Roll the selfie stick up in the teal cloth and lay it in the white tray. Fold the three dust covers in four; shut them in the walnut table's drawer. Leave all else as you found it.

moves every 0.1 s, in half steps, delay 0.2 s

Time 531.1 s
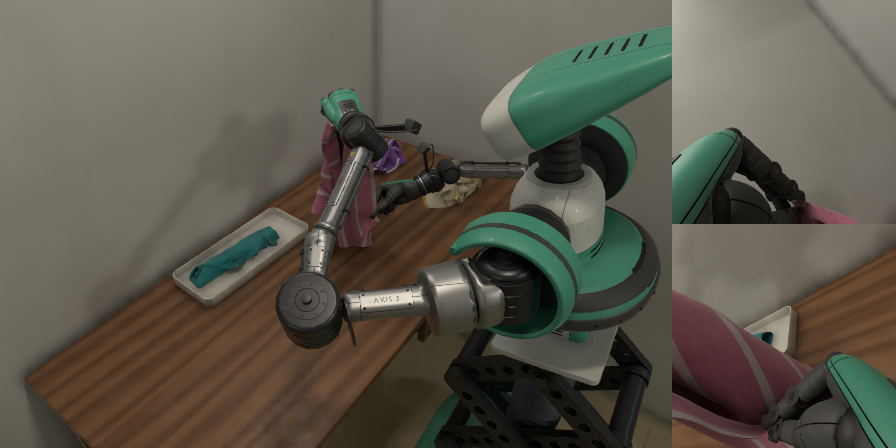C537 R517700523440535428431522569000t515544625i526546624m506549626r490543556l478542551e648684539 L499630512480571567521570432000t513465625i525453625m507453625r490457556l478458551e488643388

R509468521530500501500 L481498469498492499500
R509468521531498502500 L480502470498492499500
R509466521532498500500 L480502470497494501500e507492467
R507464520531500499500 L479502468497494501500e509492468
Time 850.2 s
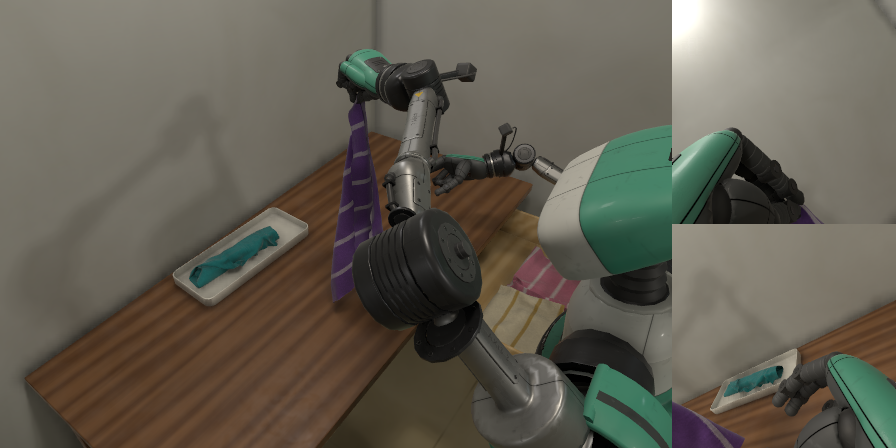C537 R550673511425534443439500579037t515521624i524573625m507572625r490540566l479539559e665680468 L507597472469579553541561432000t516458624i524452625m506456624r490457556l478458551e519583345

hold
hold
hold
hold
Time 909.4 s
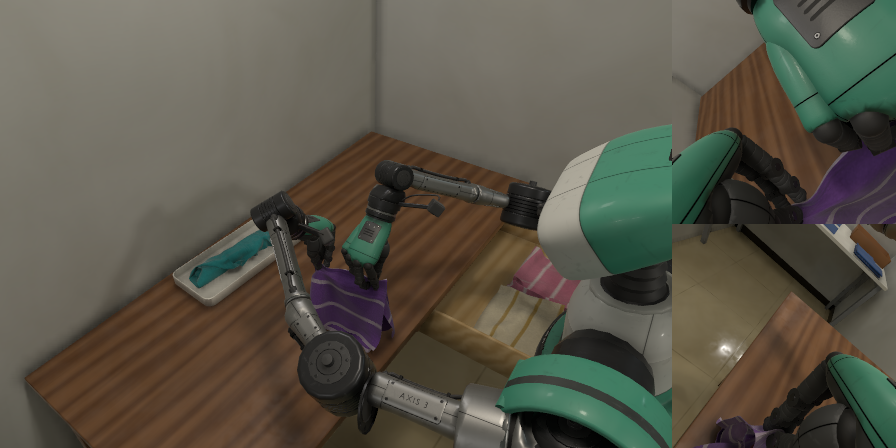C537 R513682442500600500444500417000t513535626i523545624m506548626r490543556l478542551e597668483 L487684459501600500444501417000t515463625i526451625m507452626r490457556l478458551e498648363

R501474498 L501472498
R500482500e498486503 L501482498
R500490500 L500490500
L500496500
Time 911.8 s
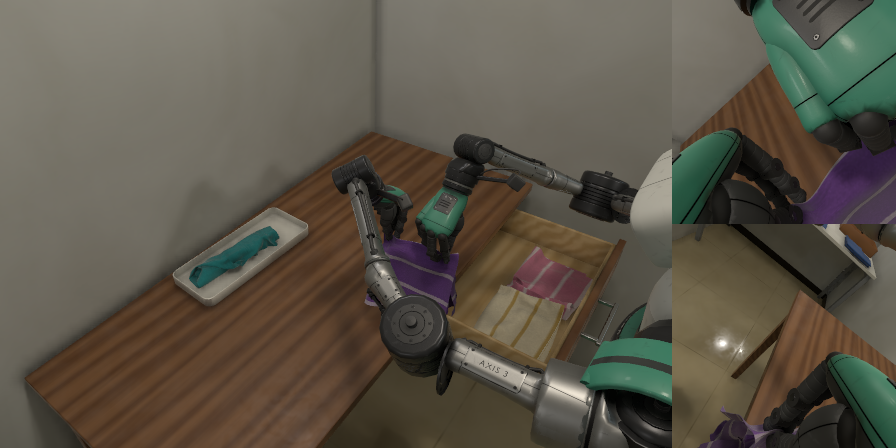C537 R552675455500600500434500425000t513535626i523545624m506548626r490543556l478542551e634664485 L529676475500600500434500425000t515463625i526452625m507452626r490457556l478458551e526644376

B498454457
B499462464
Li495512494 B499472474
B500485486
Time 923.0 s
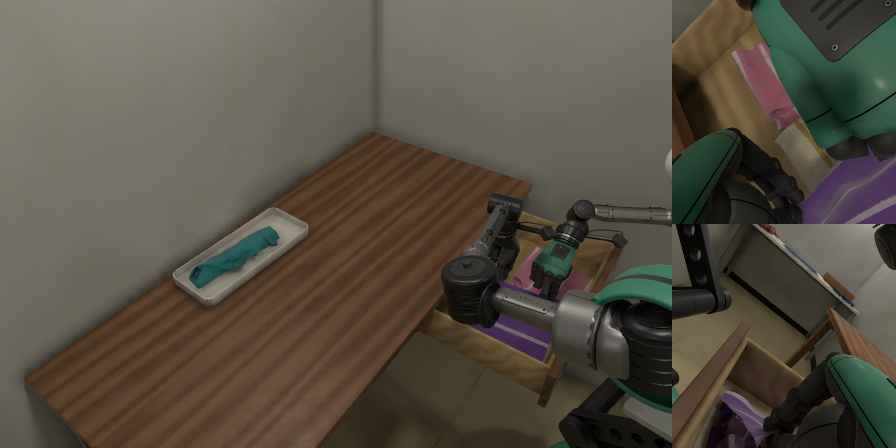C537 R617729471480595474442467425000t513535626i523545624m506548626r490543556l478542551e719683486 L593730490474590466445457429000t515463625i524451625m507451626r490457556l478458551e555662416

R504504505 L503506504
R502502501
hold
L500498500
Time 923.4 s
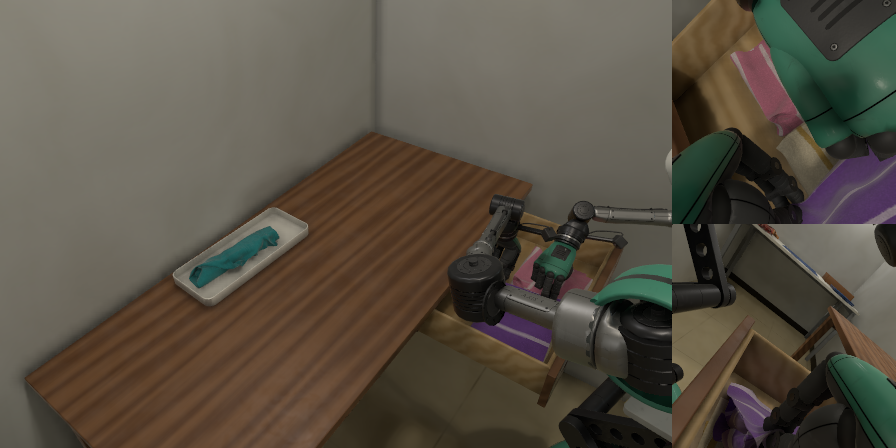C537 R619731474480595474442467425000t513535626i523545624m506548626r490543556l478542551e719683485 L595733492474590466445457429000t515463625i524451625m507451626r490457556l478458551e558663418

hold
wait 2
R503502504 L503502504
R507506508 L506508510
R511512513 L508512514
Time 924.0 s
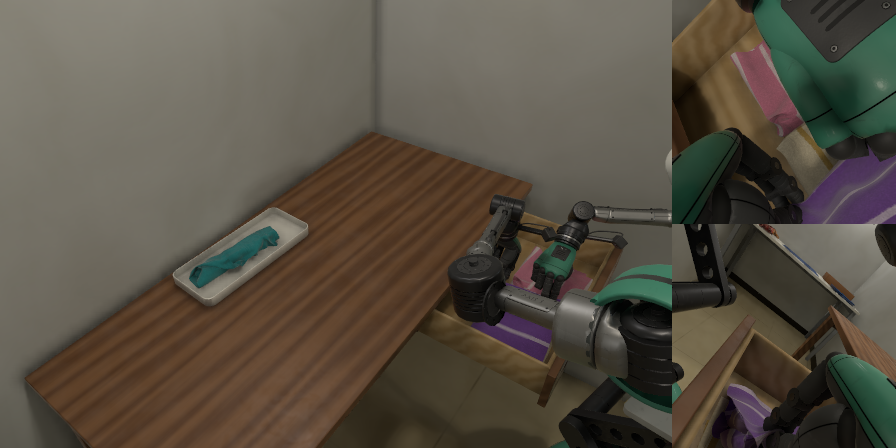C537 R619732474480595474442468425000t513535626i523545624m506548626r490543556l478542551e719683485 L595733492474590466445457429000t515463625i524451625m507451626r490457556l478458551e558663418

R514516517 L511514518
R513518519 L512516520
R514518520 L512518520
R514518520 L512520520
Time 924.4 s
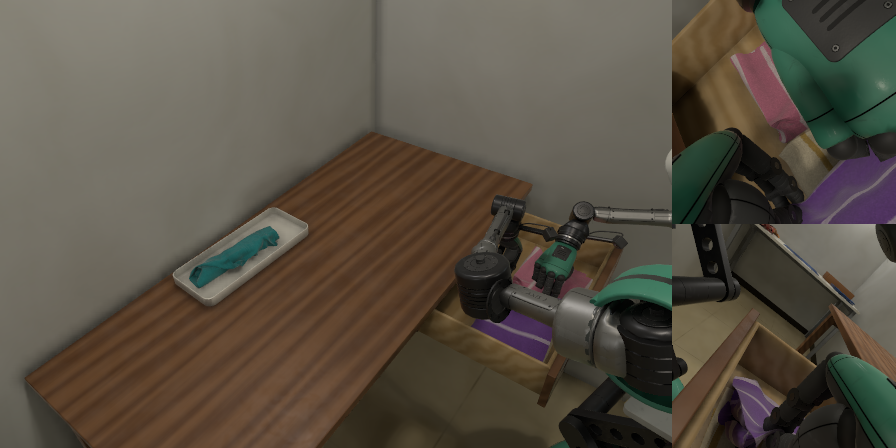C537 R621734477480595474442467425000t513535626i523545624m506548626r490543556l478542551e720683485 L597735496474590466445457429000t515463625i524451625m507451626r490457556l478458551e561664420

R514518520 L513518519
R513518519 L513516519
R514516517 L512516520
R514516517 L512516520
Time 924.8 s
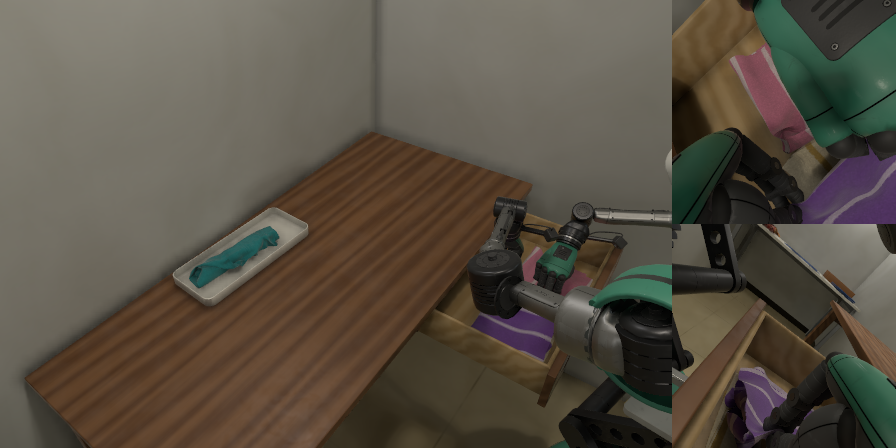C537 R624739481480595474442467425000t513535626i523545624m506548626r490543556l478542551e720683484 L600740500474590466445457429000t515463625i524451625m507451626r490457556l478458551e568666424

R514516517 L513516519
R514514517 L514514517i496513494
R514514517 L512514516
R513512514 L510512515
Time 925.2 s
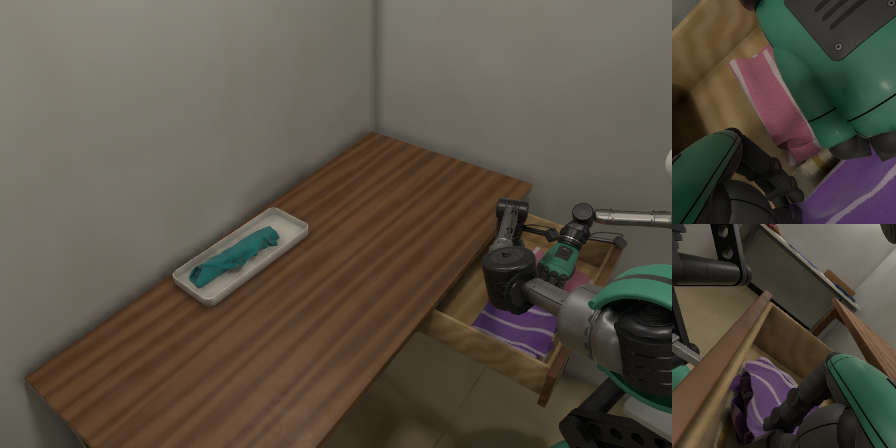C537 R627742485480595474442467425000t513535626i523545624m506548626r490543556l478542551e720684484 L603743504474590466445457429000t515463625i524451625m507451626r490457556l478458551e575667427

R510510510 L509510512
R506506506
L503502504
R500500500
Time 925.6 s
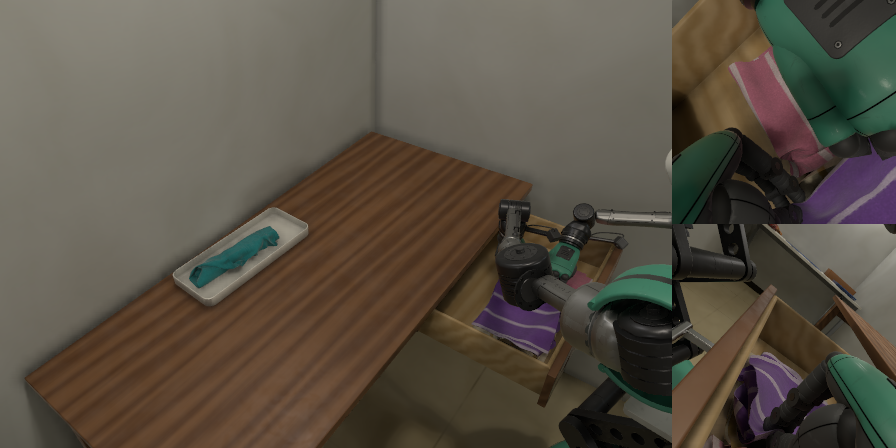C537 R629745488480595474442467425000t513535626i523545624m506548626r490543556l478542551e720684484 L605746507474590466445457429000t515463625i525451625m507451626r490457556l478458551e582667430

hold
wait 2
R502502501 L500502500
R502504501 L500504500
R502508501 L500506500
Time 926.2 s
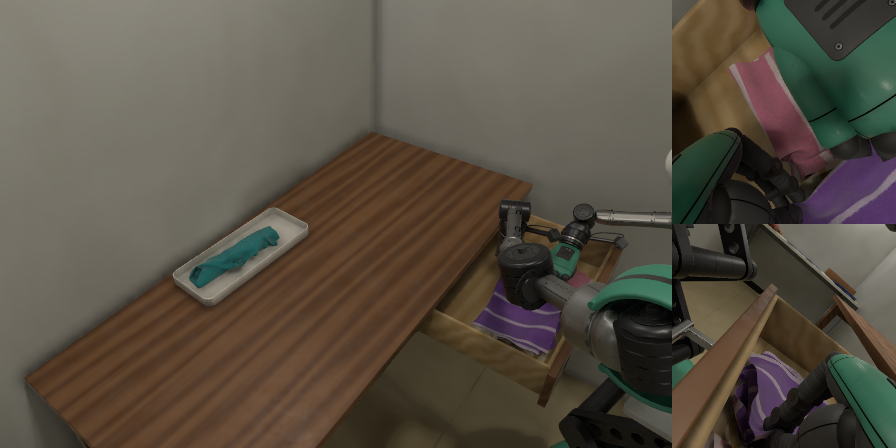C537 R629745488480595474442468425000t513535626i523545624m506548626r490543556l478542551e720684484 L606746507474590466445457429000t515463625i525451625m507451626r490457556l478458551e583667430

R502510501 L502508501
R502510501 L502510501
R502510501 L502510501
R502508501 L500510500
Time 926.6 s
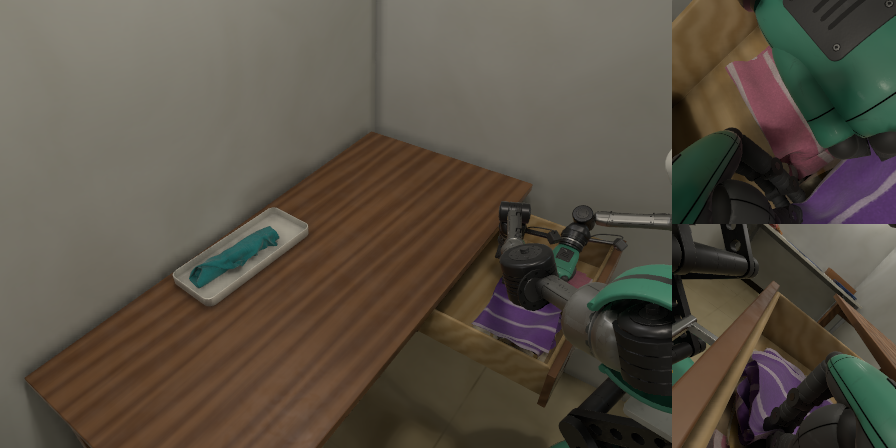C537 R630747489480595474442468425000t513535626i523545624m506548626r490543556l478542551e719685484 L606748507474590466445457429000t515463625i525451625m507451626r490457556l478458551e585668430

R500506500 L502508501
R500504500
hold
R500500500 L500500500
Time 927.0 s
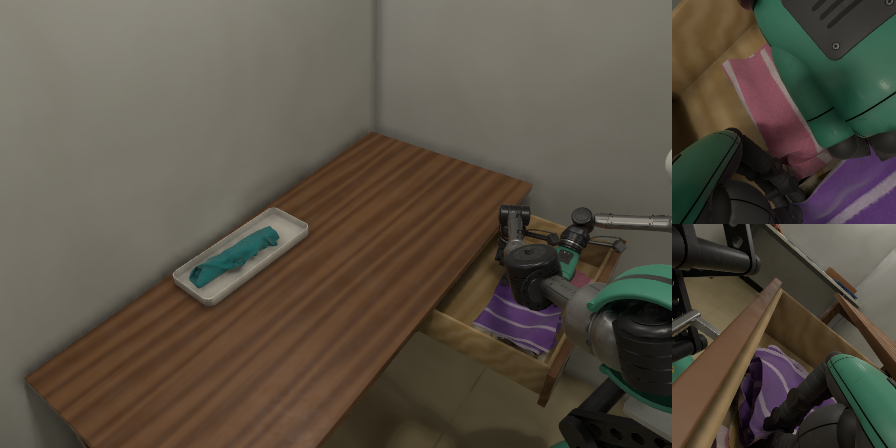C537 R630749489480595474442468425000t513535626i523545624m506548626r490543556l478542551e719685483 L606750507474590466445457429000t515463625i525451625m507451626r490457556l478458551e587669431

R500500500
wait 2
Rt505532486i497493496m498488492 Lt503472487i495510495m498513491r500500501
Rt503519493i499503501m500498497r500499504l500500502 Lt501485494i497501499m499503496r500502504l500500502
Rt502501498i501514502m500512500r500498508l501497504 Lt500502499i500489501m500489499r500504505l501503504
Rt501493499i501520502m500517500r500499506l501498507 Lt500510500i500486500m500484500r500502508l501502507
Rt501489500i500518501m499516500 Lt499513501i500485500m500485500
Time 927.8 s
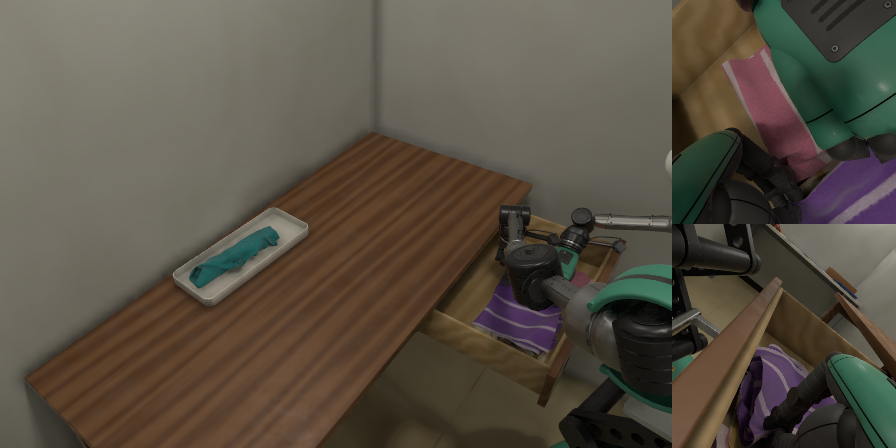C537 R630749489480595474442468425000t514536625i524548625m507550625r490542558l478542552e719685483 L606750508474590466445457429000t515461624i524448626m506449625r490458558l478459552e587669431

Rt500491500i499510499m499509500r500500502l500500504 Lt500509501i500492500m500491500r500500504l500500504
Rt500497500i499502499m499502500r500500502 Lt500503500i500498500m500498500r500500502
Rm500499500r500500502
Rr500500502
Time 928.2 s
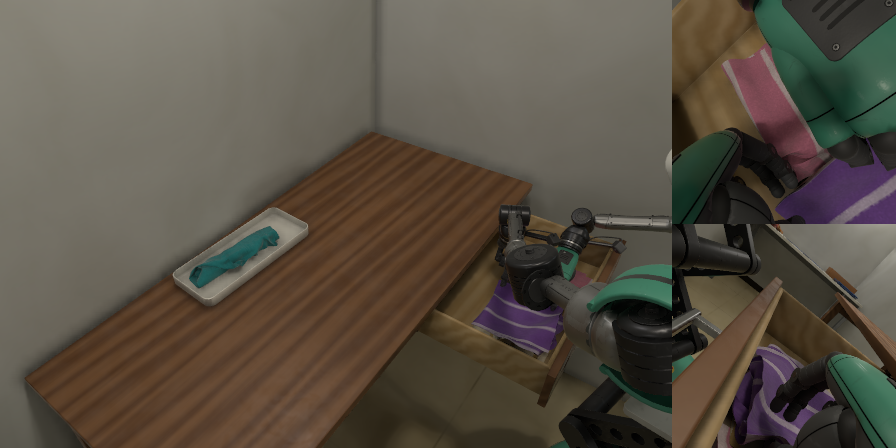C537 R630749489480595474442468425024t515528624i523566625m506567625r490541564l479539559e719685483 L606750508474590466445457429024t515472625i524434626m506434625r490460565l479461559e587669431

Rr500499501
Rr500499501
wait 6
R500496500 L500494500
R500494500 L501488503
R502490501 L501482503
R502486501 L503478502
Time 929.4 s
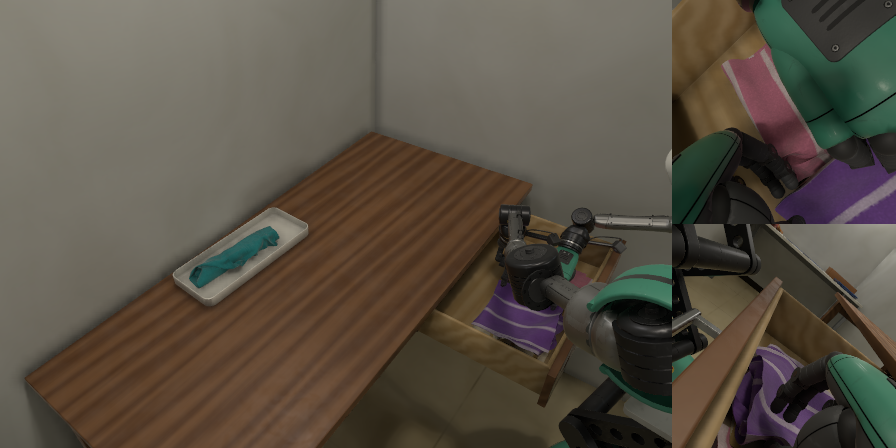C537 R630749489480595474442468425023t515528624i523566625m506565625r490540566l479539559e719685483 L606750508474590466445457429023t515472624i524435626m506434625r490460566l479461559e587669431

R502484501 L503476504
R503482504 L503474504501500498500
R503482504 L503470504
R502482501 L500466500504500497500e471484498
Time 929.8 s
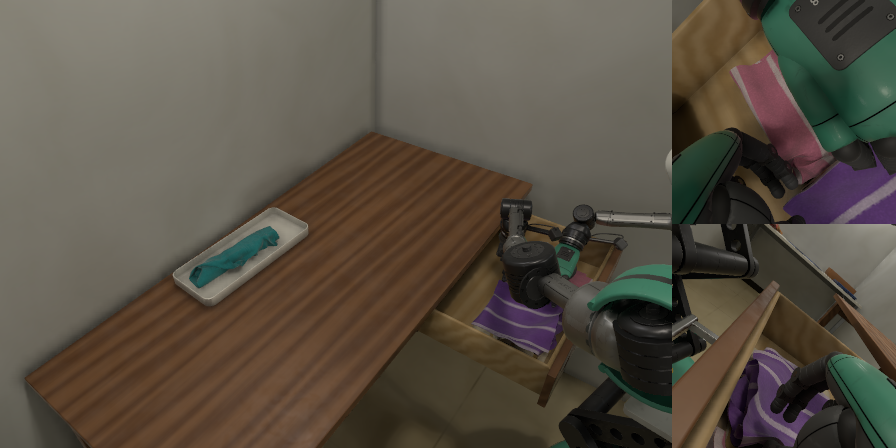C537 R630746489480595474442468425023t515528624i523566625m506565625r490540566l479539559e720684484 L607745508474590466445457429023t515472624i524435626m506434625r490460566l479461559e586667431

R502480501 L495454493507498495500e442484485
R501478503 L486442483511498492500e417486472
R501474503501502498500 L479430477516498488500
R501468503504502497500e513478510 L476422473518498485500
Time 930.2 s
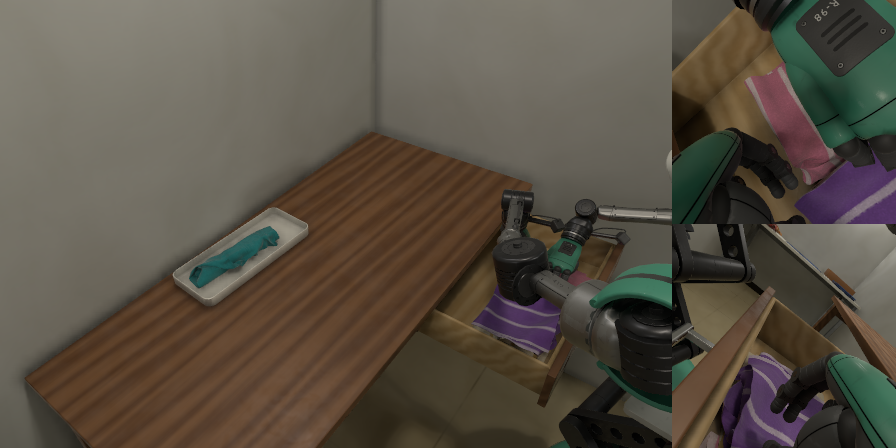C537 R631742490480595474442468425023t515528624i523566625m506565625r490540566l479539559e721682484 L607738509476592469444461427023t515472624i524435626m506434625r490460566l479461559e578664430

R502460501506502497500 L472424468518496485500
R502454501507504495500 L468430463517494486500
R502448501509504492500 L458442456516490488500
R500442500510504490500 L450454451514488492500
